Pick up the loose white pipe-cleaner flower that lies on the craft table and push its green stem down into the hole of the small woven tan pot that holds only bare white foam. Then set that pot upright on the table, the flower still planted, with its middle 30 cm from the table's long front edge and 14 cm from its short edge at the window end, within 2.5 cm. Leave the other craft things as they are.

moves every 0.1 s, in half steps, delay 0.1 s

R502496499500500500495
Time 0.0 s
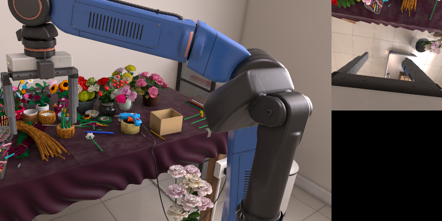C522 R435588419501600500580499560128

R496498512503502501500
R490500534506504504485
R480504564509506507500
R472506591515508509474
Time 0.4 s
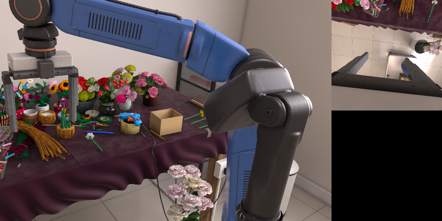C522 R434588424499600503581499558128

R467508606517510510500
R467506610520510511464
R468504612520510511500
R467506610520510511490
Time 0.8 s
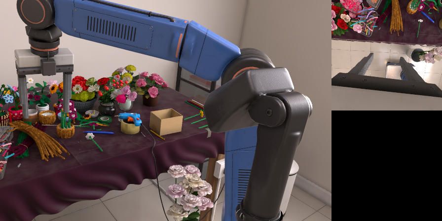C522 R427591446492599514585499552092

R468506608518510512500
R470504603518508512497
R477502582515506509500
R484500556511506506500
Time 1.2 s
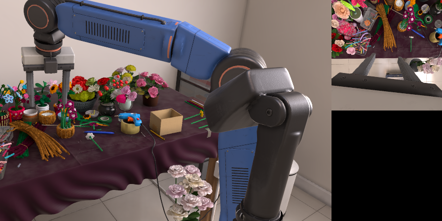C522 R420593469486596526588500547080

R490498530508504503500
hold
hold
hold
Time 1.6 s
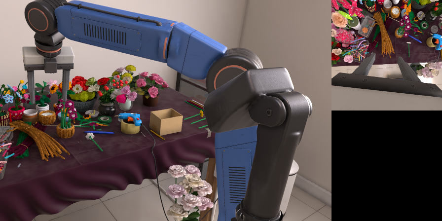C522 R418593474485594530589500545080

R502496499
hold
R504494499
R503492497
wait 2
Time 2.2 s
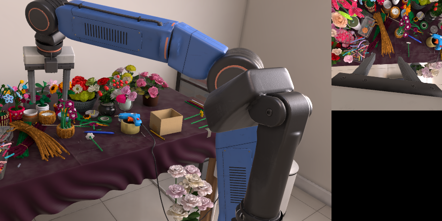C522 R418593474485594530589500545080

hold
R512514513495498498494
R524532527491496495480
R537552543485494491500
R544566551481492486466
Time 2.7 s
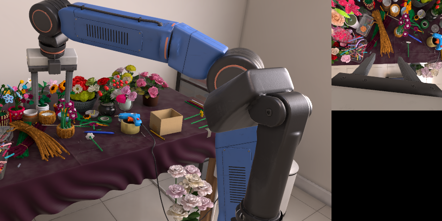C522 R420596477486595527589500546080

R549574558479490485500
R552572559477490486486
R550572560477492486500
R547574559479492485500
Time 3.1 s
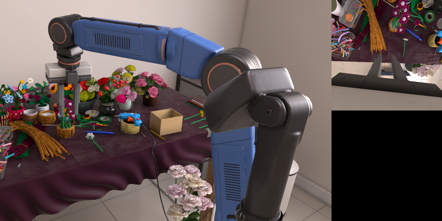C522 R430611489494599511585499552032

R549572558479490485500
R550570560479490485500
R549568558480492487500
R545560553482492488500
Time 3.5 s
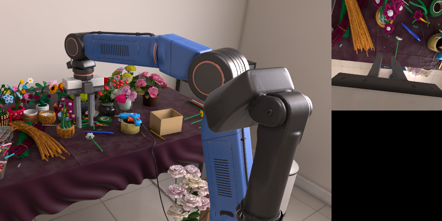C522 R441628502505600494581499558032

R531546535487492490500
R516530517493496492500
R507512506
R503502501
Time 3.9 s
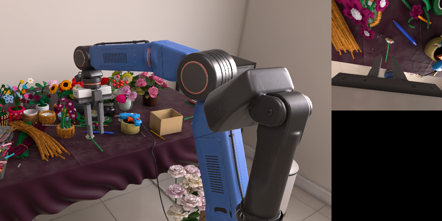C522 R447639510512598484578500562032

hold
hold
hold
R502496499
R499504498500498500497
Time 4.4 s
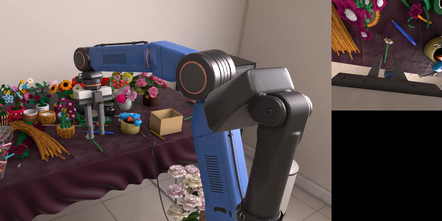C522 R448639510513598484579500562032

R499516496
R499530496
R499536496
R497532497
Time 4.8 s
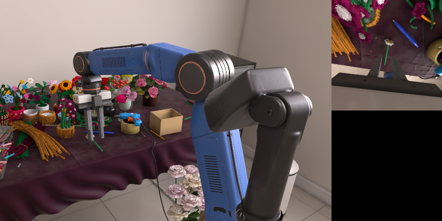C522 R447644510513598484578500563031

R499522498500500500491
R502512499500500500471
hold
hold
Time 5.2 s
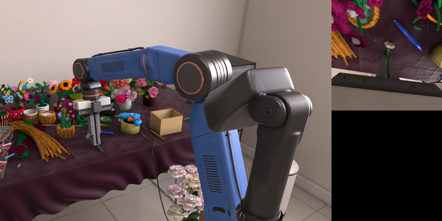C522 R447649510513598484578500563005

hold
R501494497500510500500
R504490494500524500500
R506488489500544500500
R507488484501562502500
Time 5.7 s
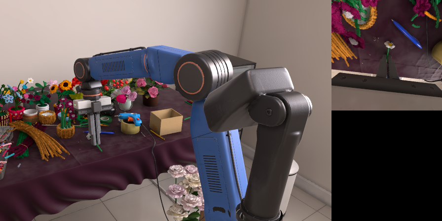C522 R447649509512598483583500556004

R510492481499572503500
R511494480498576501500
R512496482500576500500
R512496482500576500500
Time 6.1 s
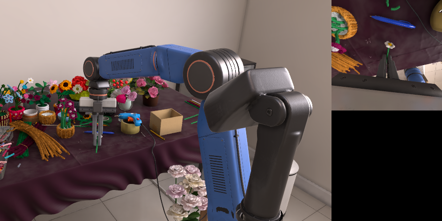C522 R449648506502598479600500509004

R511496480501578502500
R510498483500578500500
R509500485500568500500
R507502491500552500500
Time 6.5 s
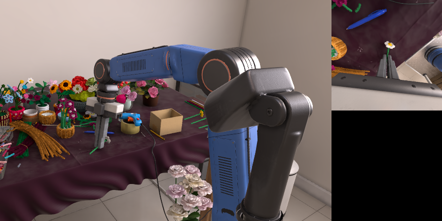C522 R451648502490598482589500454004

R504502494500534500510
R503500497500516500509
hold
R499496498
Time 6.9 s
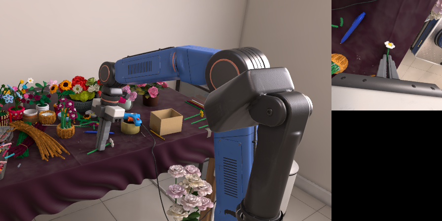C522 R452649501486598485573500432004

hold
hold
R501496497491498510500
R501496497475498523500
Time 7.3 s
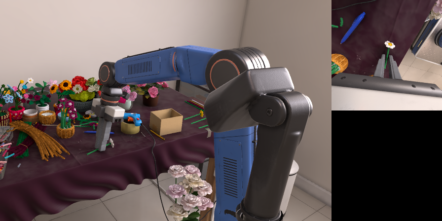C522 R452649501486598485573500432013

R502494499462500535500
R500494500457500539500
R499492498459500538500
R499492498462500535500
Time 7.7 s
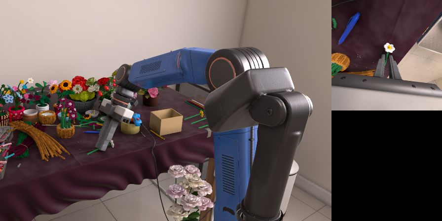C522 R452648501466586463573500432013

R501492497474500526487
R499496498488500513500
R499496496497500503500
hold
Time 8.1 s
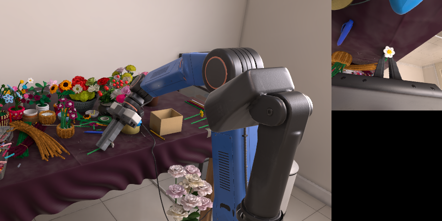C522 R452648501451570448573501432009

hold
hold
R500496500
hold
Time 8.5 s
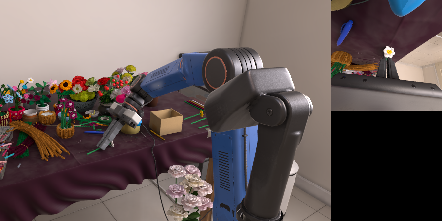C522 R452648501451569447573500432004

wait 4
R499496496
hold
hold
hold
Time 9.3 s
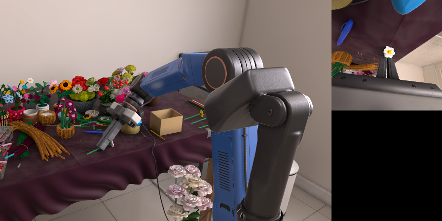C522 R452648501451570448573500432004

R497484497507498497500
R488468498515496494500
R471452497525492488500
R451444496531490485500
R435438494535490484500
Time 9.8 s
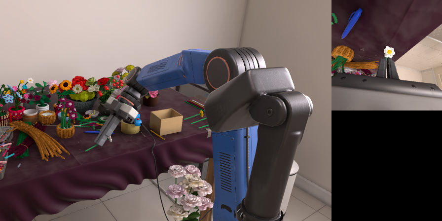C522 R449642501456577453576503435005

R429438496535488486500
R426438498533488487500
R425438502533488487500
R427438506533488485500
